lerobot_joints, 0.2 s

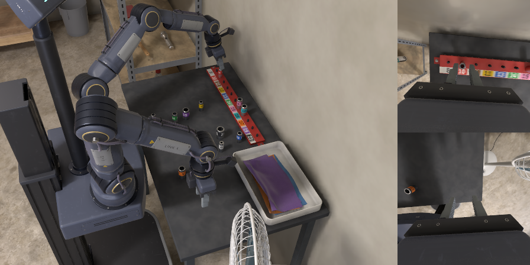R joints -20 -2 -35 124 -25 55 0, 308 -323 169, 0 0 -100, -1 -100 0, 40. L joints 16 52 -6 55 -11 52 -16, 655 410 84, 26 0 -97, 0 -100 0, 26. Torso joints 504. Base. Camera 44 -1061 1225, 23 67 -70, 94 -33 0
{"right_j1.pos": -20.4, "right_j2.pos": -1.6, "right_j3.pos": -34.9, "right_j4.pos": 123.7, "right_j5.pos": -25.2, "right_j6.pos": 55.1, "right_j7.pos": 0.3, "right_grip.pos": 37, "left_j1.pos": 15.9, "left_j2.pos": 52.3, "left_j3.pos": -5.9, "left_j4.pos": 55.1, "left_j5.pos": -11.1, "left_j6.pos": 52.1, "left_j7.pos": -16.0, "left_grip.pos": 24, "t1.pos": 504.2, "forward.pos": 0.0, "left.pos": 0.0, "turn_left.pos": 0.0}

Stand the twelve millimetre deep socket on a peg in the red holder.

{"right_j1.pos": -20.4, "right_j2.pos": -1.6, "right_j3.pos": -34.9, "right_j4.pos": 123.7, "right_j5.pos": -25.2, "right_j6.pos": 55.1, "right_j7.pos": 0.3, "right_grip.pos": 37, "left_j1.pos": 13.4, "left_j2.pos": 47.8, "left_j3.pos": -6.7, "left_j4.pos": 62.2, "left_j5.pos": -11.8, "left_j6.pos": 50.3, "left_j7.pos": -13.7, "left_grip.pos": 33, "t1.pos": 504.2, "forward.pos": 0.1, "left.pos": -0.1, "turn_left.pos": 0.0}
